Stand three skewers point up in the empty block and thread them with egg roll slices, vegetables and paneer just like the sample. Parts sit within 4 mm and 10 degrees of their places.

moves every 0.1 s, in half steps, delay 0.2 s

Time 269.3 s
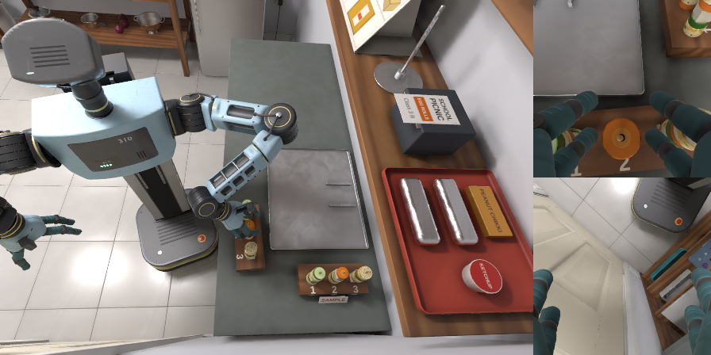C560 R374686299500600500571500570112t519434631i519566631m481566631r481434631e299639310 L507714327564577501501500400049t519534631i519468631m481467631r481532631e523647377

hold
hold
L500492503e497490500
L500482503
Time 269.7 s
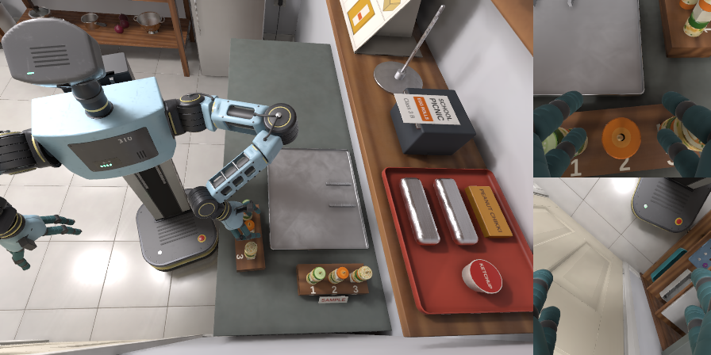C560 R374686299500600500571500570112t519434631i519566631m481566631r481434631e299639310 L507714326564577501501500400065t519541631i519460631m481459631r481540631e523647377

L487456502
L468428501
L438416497499498496500e471448462
L411420492500494490500e442420426
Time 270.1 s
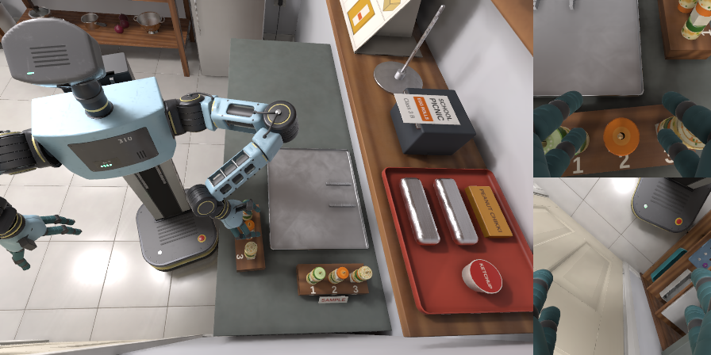C560 R374686299500600500571500570112t519434631i519566631m481566631r481434631e299639310 L506710327564577501501500400065t519541631i519459631m481459631r481541631e523645377

L389434489501490484500e403396395
L379444486503486478500e369388386
L382456489503486478500e354398400
L393464491502488479500e355416424
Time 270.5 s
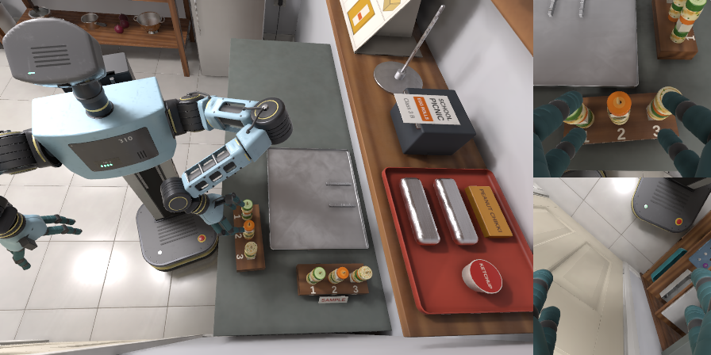C560 R374686299500600500571500570112t519434631i519566631m481566631r481434631e299639310 L492697325568573503504500400065t519541631i519459631m481459631r481541631e515633367

L426478496500492487500e395446457
L462488499e440472480
hold
hold
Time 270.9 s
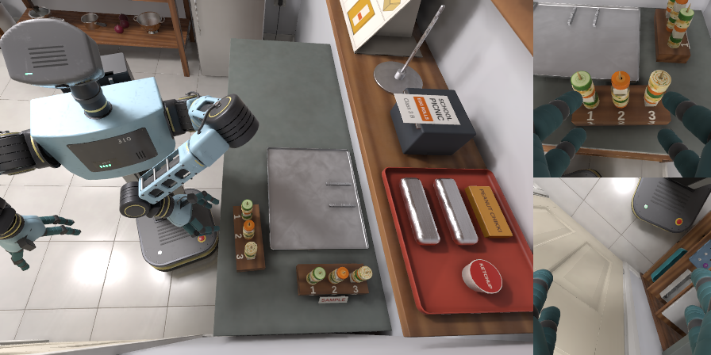C560 R373687299500600501571500570112t519434631i519566631m481566631r481434631e299639310 L475691323576564508510500401065t519541631i519459631m481459631r481541631e492618353

hold
hold
hold
hold
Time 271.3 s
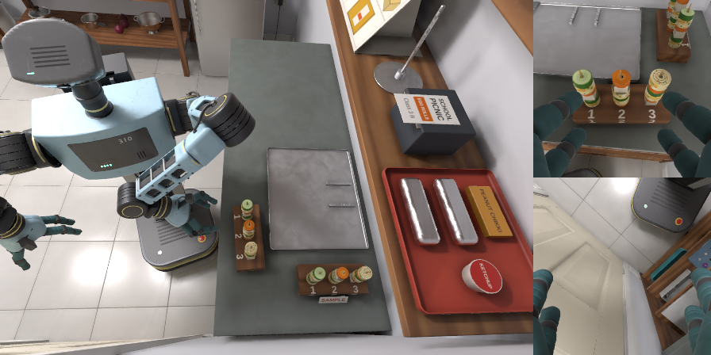C560 R374686299500600500571500570112t519434631i519566631m481566631r481434631e299639310 L475691323576564509511500401065t519541631i519459631m481459631r481541631e490617353

hold
hold
hold
hold
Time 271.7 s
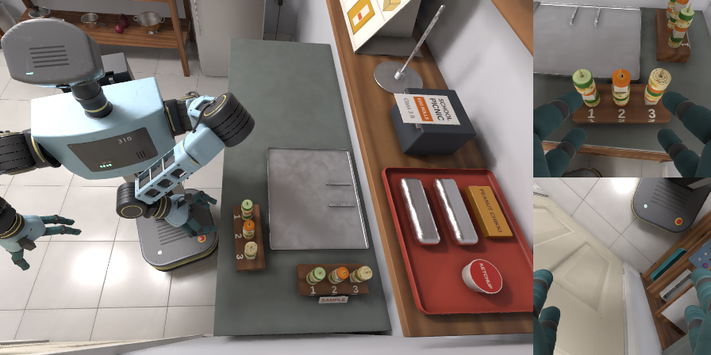C560 R374686299500600500571500570112t519434631i519566631m481566631r481434631e299639310 L475691323576564508511500401065t519541631i519459631m481459631r481541631e490617353

hold
hold
hold
hold
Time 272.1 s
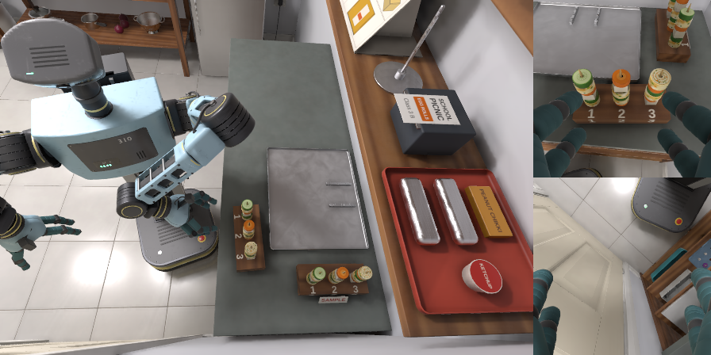C560 R374686299500600500571500570112t519434631i519566631m481566631r481434631e299639310 L475691323576564508511500401065t519541631i519459631m481459631r481541631e490617353

hold
hold
hold
hold
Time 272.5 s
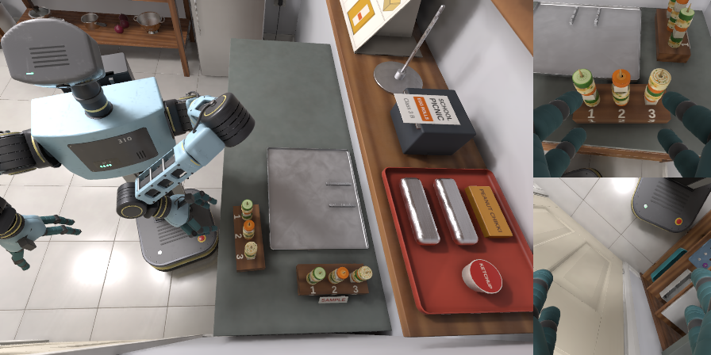C560 R374686299500600500571500570112t519434631i519566631m481566631r481434631e299639310 L475691323576564508511500401065t519541631i519459631m481459631r481541631e490617353

done
